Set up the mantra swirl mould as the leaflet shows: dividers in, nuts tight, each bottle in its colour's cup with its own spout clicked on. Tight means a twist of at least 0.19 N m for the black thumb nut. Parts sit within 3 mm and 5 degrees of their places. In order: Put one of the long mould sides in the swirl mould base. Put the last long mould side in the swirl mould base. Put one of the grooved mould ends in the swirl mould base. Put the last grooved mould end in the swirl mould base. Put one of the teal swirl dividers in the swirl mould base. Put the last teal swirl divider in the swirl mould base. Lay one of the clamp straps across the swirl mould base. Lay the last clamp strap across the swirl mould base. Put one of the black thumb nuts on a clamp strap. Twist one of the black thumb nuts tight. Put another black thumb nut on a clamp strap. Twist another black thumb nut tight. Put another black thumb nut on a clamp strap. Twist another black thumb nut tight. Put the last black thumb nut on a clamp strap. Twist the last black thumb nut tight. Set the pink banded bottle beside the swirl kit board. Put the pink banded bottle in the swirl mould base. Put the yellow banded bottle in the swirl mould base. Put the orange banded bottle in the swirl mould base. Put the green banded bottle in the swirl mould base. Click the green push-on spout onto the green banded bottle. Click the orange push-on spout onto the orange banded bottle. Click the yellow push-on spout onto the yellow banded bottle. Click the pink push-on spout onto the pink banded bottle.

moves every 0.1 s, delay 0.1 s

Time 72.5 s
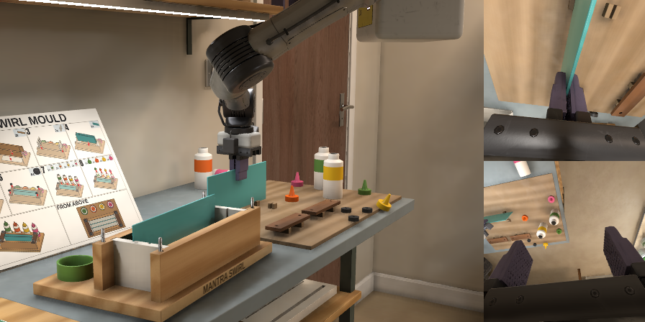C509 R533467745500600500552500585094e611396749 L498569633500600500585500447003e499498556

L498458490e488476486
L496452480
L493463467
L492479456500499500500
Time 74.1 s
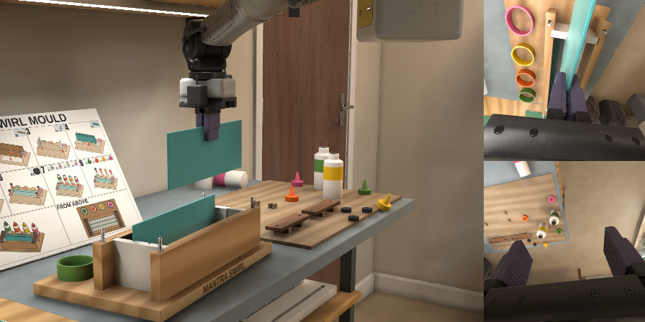C509 R533467745500600500552500585094e611396749 L483535548500600500588500452003e523464485

L490493445500499500500
L491500453500498500500
L493513466
L496526478e503504499
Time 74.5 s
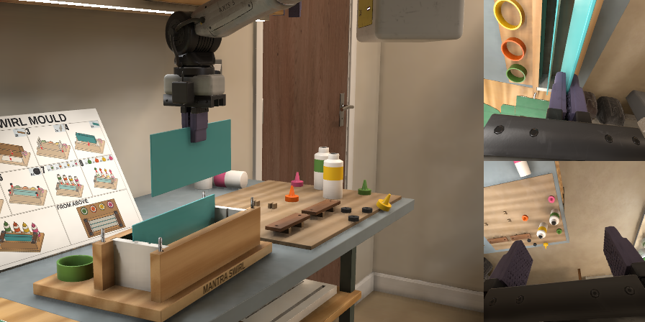C509 R533467745500600500552500585094e611396749 L479533527500600500589500454003e536460476

L499531490e496506503
L500529497
L500521500
L500512501
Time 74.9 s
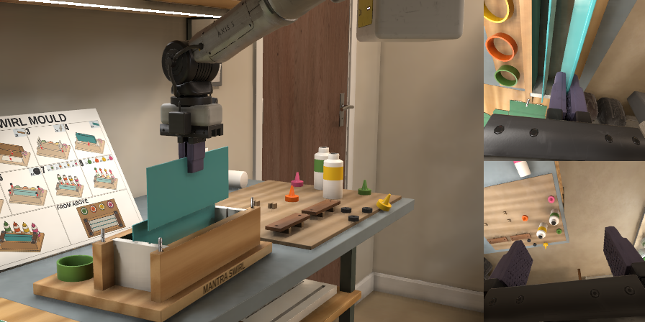C509 R533467745500600500552500585094e611396749 L478546521500600500589500455003e536463476

hold
L500501500
hold
hold
L500503501
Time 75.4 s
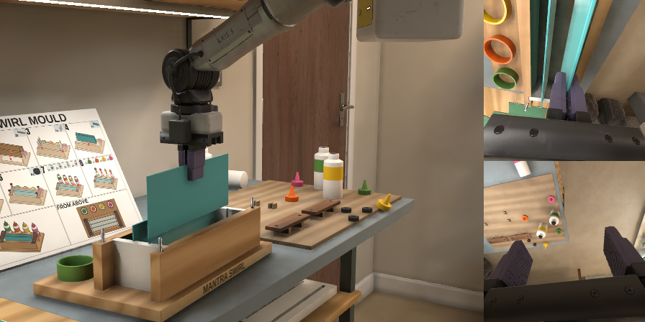C509 R533467745500600500552500585094e611396749 L478548521500600500589500455003e535464477

L501506502
L501508502
L500507500
L500504500
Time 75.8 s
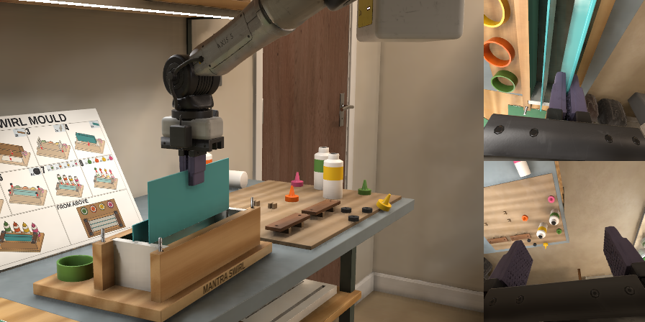C509 R533467745500600500552500585094e611396749 L478551522500600500589500455003e535465478

hold
hold
hold
L500508500
L500518500
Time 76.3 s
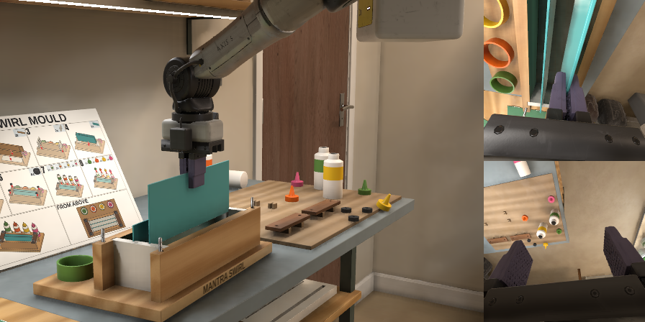C509 R533467745500600500552500585094e611396749 L478552522500600500589500455003e534465478

L500525500
L500527499
L500525500
L500520500500500500513
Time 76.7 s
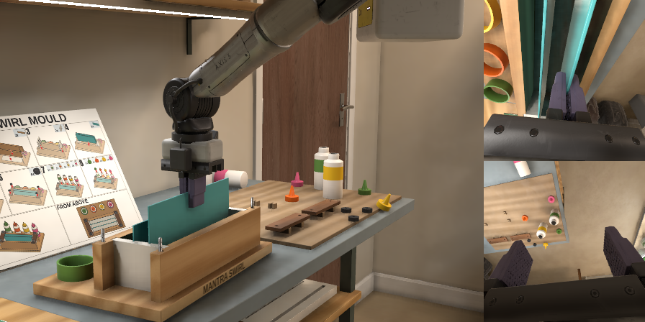C509 R533467745500600500552500585094e611396749 L478562522500600500589500455003e532470480

L500514500
L500508500
L500503500
hold
